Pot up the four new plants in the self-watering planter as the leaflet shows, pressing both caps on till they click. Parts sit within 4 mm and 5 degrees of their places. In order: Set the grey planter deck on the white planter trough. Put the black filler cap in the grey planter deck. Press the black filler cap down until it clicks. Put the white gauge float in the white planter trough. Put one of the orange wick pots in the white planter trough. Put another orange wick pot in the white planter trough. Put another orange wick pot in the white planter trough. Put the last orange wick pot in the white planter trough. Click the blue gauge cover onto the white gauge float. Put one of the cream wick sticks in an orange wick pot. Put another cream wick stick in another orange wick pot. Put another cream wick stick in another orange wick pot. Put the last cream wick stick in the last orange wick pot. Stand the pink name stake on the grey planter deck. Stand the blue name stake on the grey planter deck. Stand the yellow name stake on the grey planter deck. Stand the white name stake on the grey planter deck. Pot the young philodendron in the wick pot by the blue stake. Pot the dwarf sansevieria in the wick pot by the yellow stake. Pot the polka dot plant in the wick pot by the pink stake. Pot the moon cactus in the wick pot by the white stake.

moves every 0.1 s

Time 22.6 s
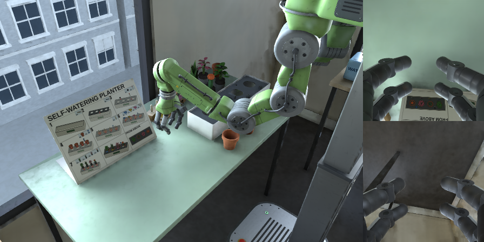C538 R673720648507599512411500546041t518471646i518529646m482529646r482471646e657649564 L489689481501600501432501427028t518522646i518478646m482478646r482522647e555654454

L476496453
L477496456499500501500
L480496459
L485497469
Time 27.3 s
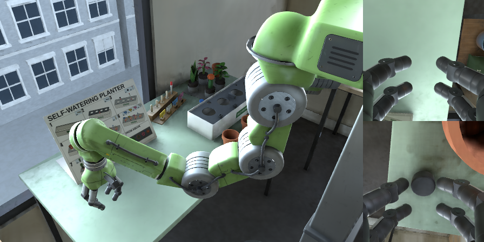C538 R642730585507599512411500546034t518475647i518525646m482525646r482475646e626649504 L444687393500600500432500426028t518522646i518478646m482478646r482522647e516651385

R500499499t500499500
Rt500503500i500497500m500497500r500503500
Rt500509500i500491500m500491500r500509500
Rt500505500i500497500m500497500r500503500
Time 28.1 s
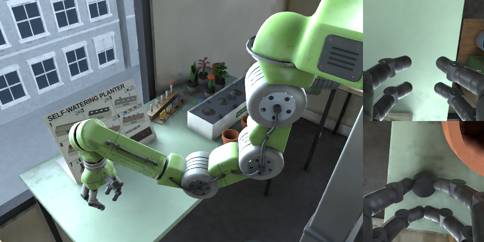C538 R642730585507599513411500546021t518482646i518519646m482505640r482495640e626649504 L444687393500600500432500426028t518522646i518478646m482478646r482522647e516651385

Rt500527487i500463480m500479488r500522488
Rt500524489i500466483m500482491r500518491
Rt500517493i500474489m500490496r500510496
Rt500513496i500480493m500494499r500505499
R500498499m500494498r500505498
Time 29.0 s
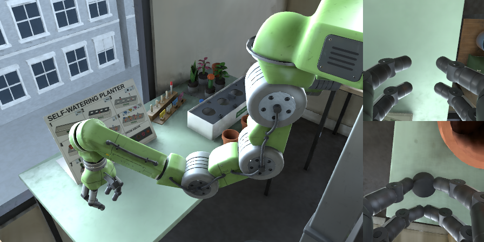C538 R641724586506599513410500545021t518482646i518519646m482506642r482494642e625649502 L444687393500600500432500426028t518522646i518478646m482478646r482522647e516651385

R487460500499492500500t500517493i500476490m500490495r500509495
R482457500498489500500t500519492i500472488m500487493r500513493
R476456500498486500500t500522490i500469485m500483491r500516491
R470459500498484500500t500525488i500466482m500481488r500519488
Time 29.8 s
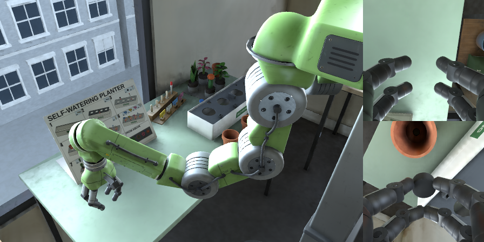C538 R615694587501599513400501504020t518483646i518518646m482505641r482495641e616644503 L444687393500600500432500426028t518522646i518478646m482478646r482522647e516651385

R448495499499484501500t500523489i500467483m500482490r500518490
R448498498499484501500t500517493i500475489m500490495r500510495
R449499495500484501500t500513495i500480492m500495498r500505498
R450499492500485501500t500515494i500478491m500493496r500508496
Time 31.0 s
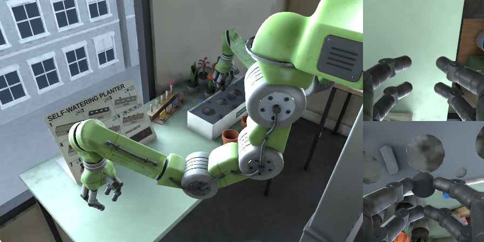C538 R548694572492599510422500438021t518482646i518519646m482506642r482494642e592642499 L444687393500600500432500426028t518522646i518478646m482478646r482522647e516651385

R460506481501487501500
R468509485501489502500t500516494i500478491m500492496r500508496
R482513490500494501500t500519492i500474489m500488494r500512494
R493512496500498501500t500522490i500470485m500484491r500516491
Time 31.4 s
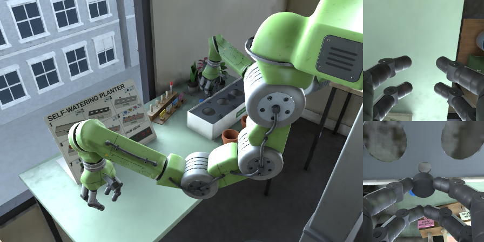C538 R534698565490599510432500427021t518482646i518518646m482506642r482494642e586642497 L444687393500600500432500426028t518522646i518478646m482478646r482522647e516651385

R500507499t500521491i500471487m500486493r500514493
Rt500514495i500480493m500494498r500506498
hold
Ri500480492m500494497
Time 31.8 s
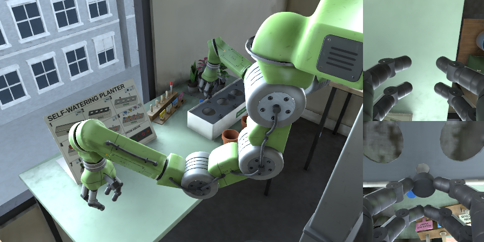C538 R534700565489599510432500426021t518482646i518519647m482506643r482494642e586643497 L444687393500600500432500426028t518522646i518478646m482478646r482522647e516651384

Rt500513495r500506497
hold
Ri500481493m500495498r500505498
R502500501i500482493
hold
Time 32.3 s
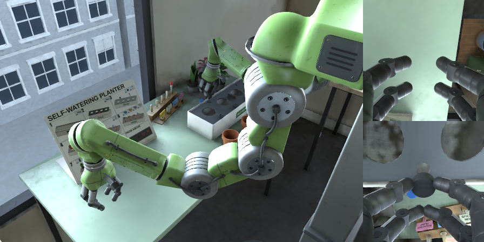C538 R534700566489599510432500426021t518482646i518519646m482506643r482494643e586643497 L444687393500600500432500426028t518522646i518478646m482478646r482522647e516651385

Rm500495498
Rt500512495r500504498
hold
R501500499
R501502499499500499500
R502504498
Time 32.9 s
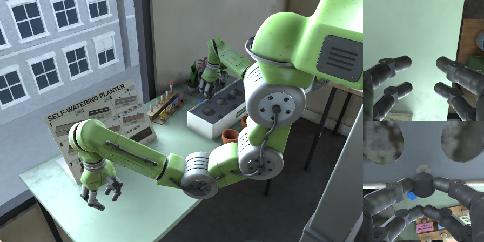C538 R534701565490599509432500426021t518482646i518519646m482506643r482494643e586642497 L444687393500600500432500426028t518522646i518478646m482478646r482522647e516651385

R501505499
R501505499
R501504499
R501505499
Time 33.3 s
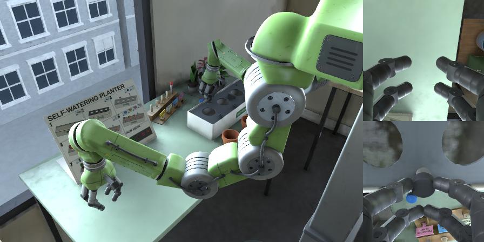C538 R534703565490599509432500426021t518482646i518519646m482506643r482494643e586643497 L444687393500600500432500426028t518522646i518478646m482478646r482522647e516651385

R501505500
R501505500
R501505499
R501505499
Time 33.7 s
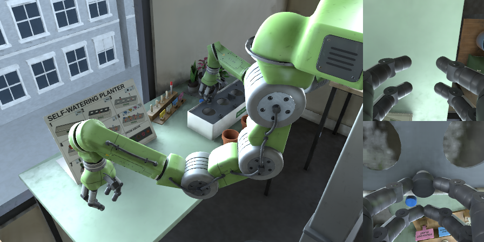C538 R534706565490599509432500426021t518482646i518519646m482506643r482494643e586643497 L444687393500600500432500426028t518522646i518478646m482478646r482522647e516651385

R501505499
R501504500
R501504500
R502505499
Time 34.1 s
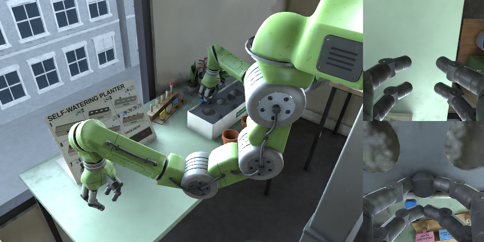C538 R534708565490599509432500426021t518482646i518519646m482506643r482494643e586644497 L444687393500600500432500426028t518522646i518478646m482478646r482522647e516651385

R502505499
R501505499
R501506499t500514494i500479491m500493496r500507496
R501504499500499499500t500518493i500475489m500488494r500512494
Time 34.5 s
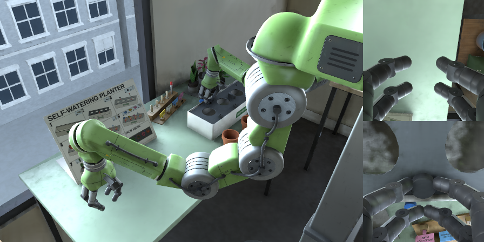C538 R534709565490599509432500426021t518481646i518518646m482506642r482494642e586644497 L444687393500600500432500426028t518522646i518478646m482478646r482522647e516651385

R501502500t500522491i500471486m500484491r500516491
Rt500525488i500467483m500480488r500520488
Rt500527487i500463480m500477486r500523486
Rt500529485i500460477m500474483r500526483
Ri500460476
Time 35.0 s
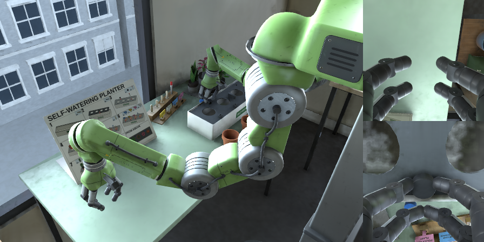C538 R534709565491599509433501426020t518482646i518518646m482505642r482495642e585643498 L444687393500600500432500426028t518522646i518478646m482478646r482522647e516651385

R501500500r500525483
hold
hold
hold
R501499500
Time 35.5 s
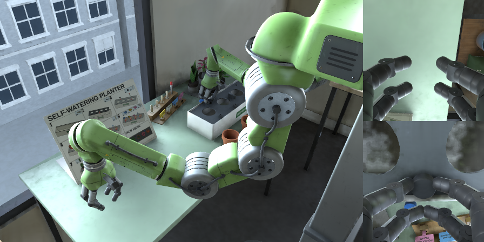C538 R534709565491599509433501426019t518482646i518518646m482505642r482495641e585643498 L444687393500600500432500426028t518522646i518478646m482478646r482522647e516651385

hold
Rm500475483r500524483
Rm500476483r500523483
Rm500477483
Rt500515494i500478491m500489493r500511493
Rt500500499i500499500m500503501r500497501
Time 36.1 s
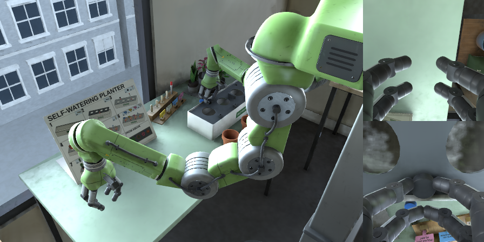C538 R534709565491599509433501426020t518482646i518518646m482505641r482495641e585644498 L444687393500600500432500426028t518522646i518478646m482478646r482522647e516651385

Rt500499500i500501500m500504501r500496501
R501500499t500499500i500501500m500505501r500495501
Rt500499500i500501500m500504500r500496500
Rt500498500i500502500m500503500r500497500
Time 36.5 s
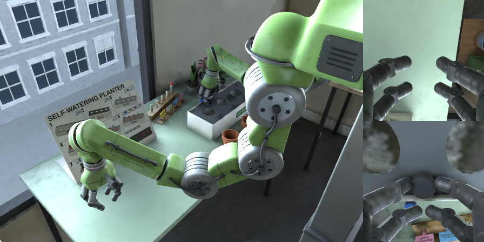C538 R534709565491599509433501426025t518480646i518521646m482510642r482490642e585644497 L444687393500600500432500426028t518522646i518478646m482478646r482522647e516651385

Rt500494500i500506500m500512502r500489502
Rt500493500i500506500m500513504r500487504
Rt500497501i500503501m500512504r500488504
hold
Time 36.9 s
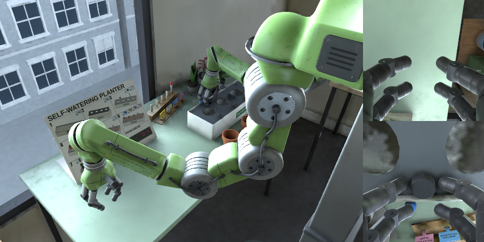C538 R534709565491599509433501426037t518473646i518526647m482522645r482478645e585644497 L444687393500600500432500426028t518522646i518478646m482478646r482522647e516651385

R501498500i500499500r500496501
R500495501500500501500t500501500
R500492501m500501500
R500491501500500501500
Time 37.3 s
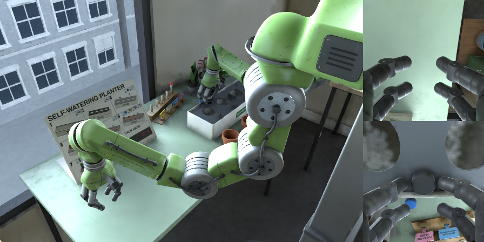C538 R534708566490599509433500426035t518474647i518525647m482525646r482474646e585643498 L444687393500600500432500426028t518522646i518478646m482478646r482522647e516651385

R500493500r500500501
R500496500
Rr500501500
hold
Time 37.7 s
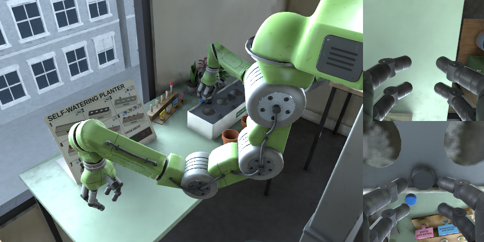C538 R533706566490599509433500426034t518475647i518525647m482526646r482474647e585643498 L444687393500600500432500426028t518522646i518478646m482478646r482522647e516651385

Rt500506500i500495500m500496500r500506500
Rr500505500
Rt500506500i500495500m500496500r500505500
Rt500506500i500495500m500496500r500505500
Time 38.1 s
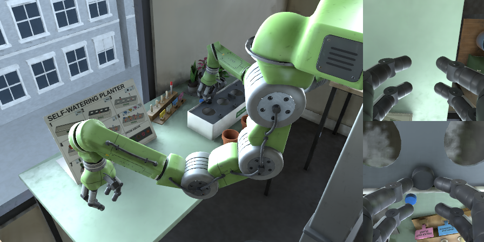C538 R533706566490599509433500426023t518481647i518520647m482522646r482480647e585643498 L444687393500600500432500426028t518522646i518478646m482478646r482522647e516651385

Rt500506500i500495500m500496500r500505500
Rt500506500i500495500m500496500r500505500
Rt500506500i500495500m500496500r500505500
Rt500506500i500495500m500496500r500505500
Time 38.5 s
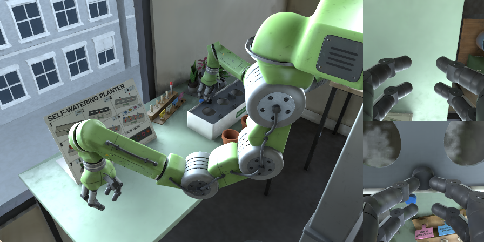C538 R533706566490599509433500426010t518489647i518514647m482517646r482486647e585643498 L444687393500600500432500426028t518522646i518478646m482478646r482522647e516651385

Rt500506500i500495500m500496500r500505500
Rt500500499i500495500m500496501r500505500
Ri500495500m500496500r500505500
Ri500495500m500495500r500506500
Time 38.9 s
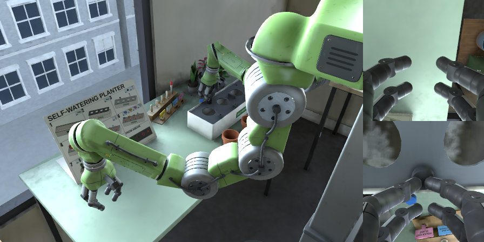C538 R533706566490599509433500426003t518490646i518509647m482512647r482492647e585643498 L444687393500600500432500426028t518522646i518478646m482478646r482522647e516651385

R501501500t500499500i500495500m500494500r500505500
R501503500m500495500
R502506500m500495500
R502508499t500506498i500492496m500491496r500510495
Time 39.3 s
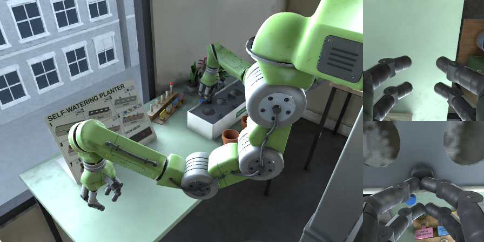C538 R533706566490599509433500426000t519489646i518505646m482508647r482494647e585643498 L444687393500600500432500426028t518522646i518478646m482478646r482522647e516651385

R502509499t500517492i500477487m500476486r500526485
Rt500526485i500465475m500464474r500538473
R502506499t500527483i500464472m500462471r500539469
R502504498t500526484
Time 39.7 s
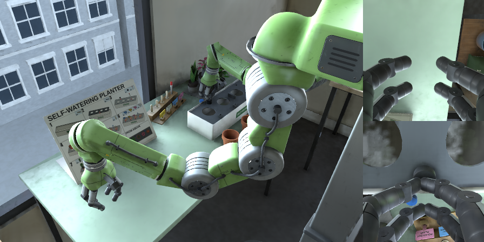C538 R533707567490599509433500426000t519493645i518502645m482506646r482497646e585642499 L444687393500600500432500426028t518522646i518478646m482478646r482522647e516651385

R501501498500501501500r500538470
R501499498m500463472
R502498498
hold
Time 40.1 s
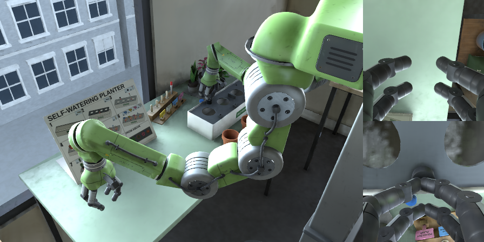C538 R533706566490599509432500426000t519493645i518502645m482506646r482497646e585643498 L444687393500600500432500426028t518522646i518478646m482478646r482522647e516651385

R501498499
hold
hold
hold
R501493500 Lt500498500i500502500m500502500r500498499
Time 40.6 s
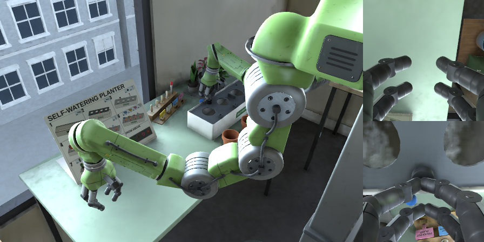C538 R533706566489599509432500426000t519493645i518502645m482506646r482497646e586643498 L444687393500600500432500426028t518522646i518478646m482478646r482522647e516651384

R503486499t500520489i500471480m500470480r500531478 Lt500497499i500504499m500504499r500494498
R508477496t500513493i500480488m500478487r500523486 Lt500491497i500513496m500513496r500485495
R514471493499501499500t500506497i500489494m500488493r500513492 Lt500499500i500501500m500502500r500498500
R521466489498502498500t500499500i500500499m500498498r500503498 Lt500495499i500508498m500508498r500493498
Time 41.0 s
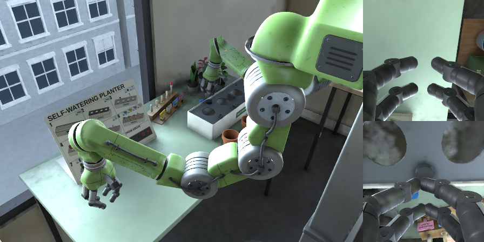C538 R536697565489599509432500427000t519492645i518502645m482507646r482497646e587643496 L444687393500600500432500426015t518516645i518486644m482486644r482513644e516651385

R528465486497503497500t500498500i500501500m500499499r500501499 Lt500504502i500494502m500494502r500507502
R532464484496504497500m500499499r500501499 Li500495502r500506502
R533464483496504496500t500496501i500504502m500503501r500497501
R534464483496504496500t500499501i500503502m500500501
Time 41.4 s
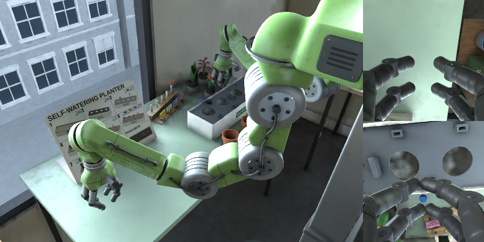C538 R549682558494600506428500431000t519489645i518505646m482509646r482495646e593641492 L444687393500600500432500426023t518519646i518481646m482481646r482519646e516651384

R534465483496504496500
R532467484496504496500t500502500i500500501m500498500r500499500
R529471486496503497500t500503500i500499500m500497500r500501500
R521479489497502497500m500497500
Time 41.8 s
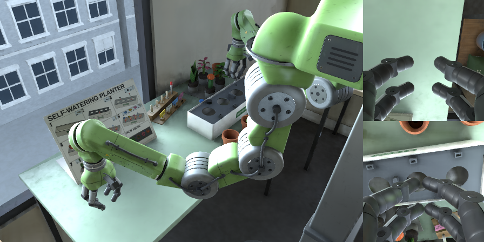C538 R563667551497600502424499435001t519489646i518506647m482508647r482493647e599633487 L444687393500600500432500426024t518520647i518480647m482481646r482519646e516651385

R513487493t500503500i500499499m500497500r500502500
R507494497498501498500t500503501i500499500r500499500
R503498499t500504500e502481497 Le499501500
Rt500500499i500498499m500497499r500503499
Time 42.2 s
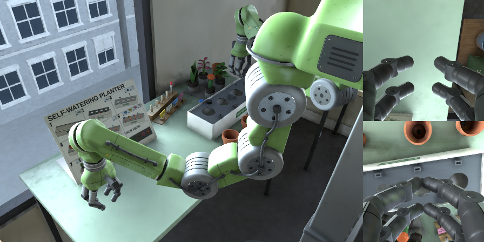C538 R566664549500600500423500436000t519493647i518507648m482507647r482492647e601627485 L444687393500600500432500426024t518520647i518480647m482481646r482519646e516651385

Rt500511494i500481490m500482491r500520491
Rt500522487i500467478m500467479r500534479
Rt500524485i500465475m500465475r500536475
Rt500517490i500474484m500473483r500526483
Rt500509495i500484491m500483490r500517491
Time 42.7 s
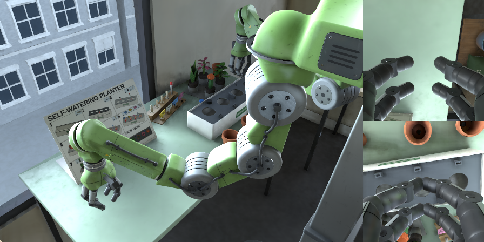C538 R566664549500600500423500436000t519494645i518504646m482505646r482495646e601625485 L444687393500600500432500426024t518520647i518480647m482481646r482519646e516651385

Rt500501499i500494497m500494497r500506497 L502499500
Rt500499500i500498499m500497498r500503498
Rt500500499m500497498r500503498 L501499500
Rr500503498 L501499500
hold
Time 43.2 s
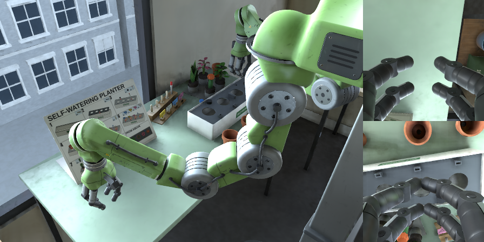C538 R566664549500600500423500436000t519491645i518505646m482506646r482494646e601625485 L444687393500600500432500426024t518520647i518480647m482481646r482519646e516651385

B501498500
B504492500
Rt500497501i500502501m500503501r500497501 B508483500
Rt500499501m500502501r500499501 B513475500
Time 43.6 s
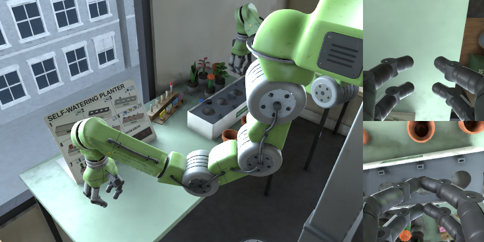C538 R567663553500600500423500436000t519490646i518505647m482508647r482492646e602625489 L446687397500600500432500426024t518520647i518480647m482481646r482519646e518651388

B517467500
Rt500502500m500499500r500501500 B521459499
Rt500503500i500499500m500498500 B524452499
Rt500503500r500502500 B526448499
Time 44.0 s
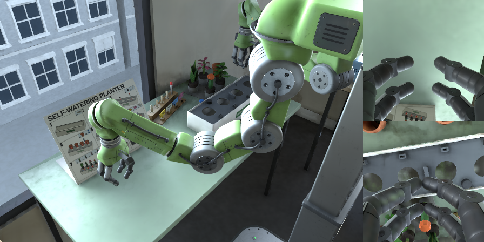C538 R573664575500600500423500436000t519492646i518506647m482507647r482492647e607625507 L451687419500600500432500426024t518520647i518480647m482481646r482519646e523651407

Rt500503500m500501500 B528444500
Rt500504498i500491496m500492496r500507496 B529441500
Rt500515491i500475485m500476486r500523486 B530440500
Rt500518490i500471482m500471483r500527483 B530440499
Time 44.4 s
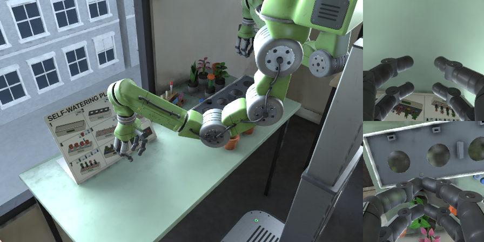C538 R581664603500600500423500436000t519494645i518504646m482505646r482495645e615625534 L459687447500600500432500426024t518520647i518480647m482481646r482519646e530651435

Rt500511494i500482490m500482490r500517491 B530440499
Rt500503498i500492496m500493496r500506497 B529442499
Rt500500499i500497499m500498499r500502499 B527446500
Rt500500499r500502499 B525452500
